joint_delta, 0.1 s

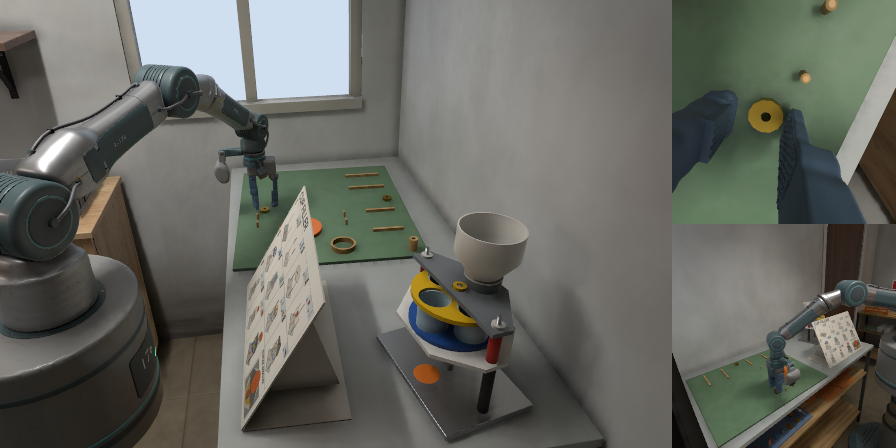R joints -61 70 54 0 56 -27, 380 642 40, 0 0 -100, -100 3 0, 38. Torso joints 243. Base. Camera 424 -748 733, 12 86 -49, 99 -15 -1

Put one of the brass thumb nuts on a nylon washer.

R501515493500490499500 B500500500
